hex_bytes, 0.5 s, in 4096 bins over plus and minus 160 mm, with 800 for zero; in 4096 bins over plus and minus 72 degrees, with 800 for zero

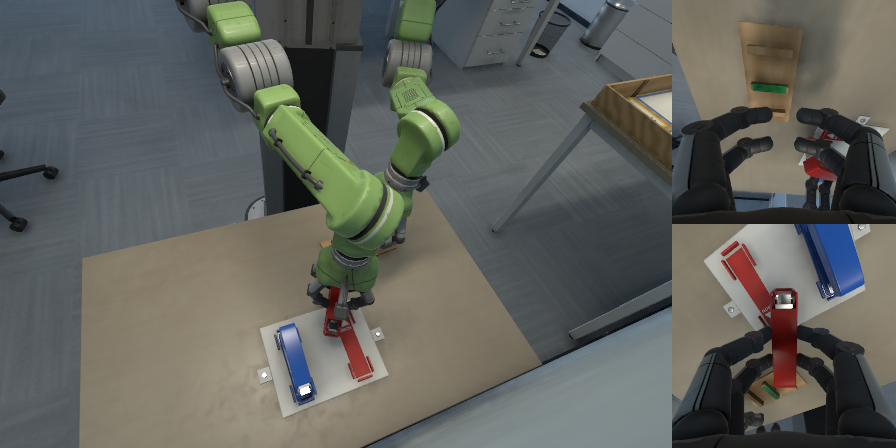R 67 577 258, 0 100 1, -99 -1 13, 21, tips 19 -18 146, 18 19 146, -18 19 146, -18 -18 146. L 127 581 395, -20 97 -11, 50 0 -87, 23, tips 18 19 130, 18 -19 131, -18 -19 131, -18 20 131. Base. Camera 669, 9 81 58, 99 -11 0

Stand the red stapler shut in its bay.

A6164E8B98017F7536F3F8008008008008008008008008008008008008058067F7800800800D0F800800800800800800800800800800800800800800800
